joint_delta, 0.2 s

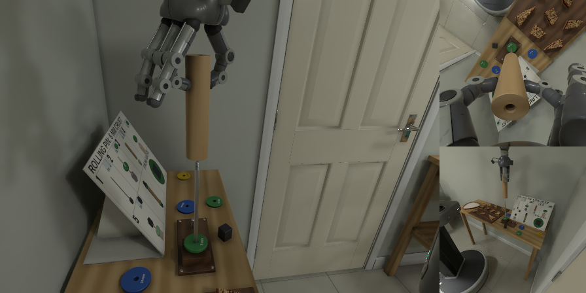R joints -42 19 -22 81 -23 97 -102, 559 234 435, 0 0 -100, -3 100 0, 38, tips 0 -35 158, 30 106 171, 0 26 159, -30 94 176. Torso joints 855. Camera 192 526 526, 65 -64 -41, -69 -73 5

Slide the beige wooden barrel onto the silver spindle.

R501501502515509478509485t500515494i500500500m500475487r500500500
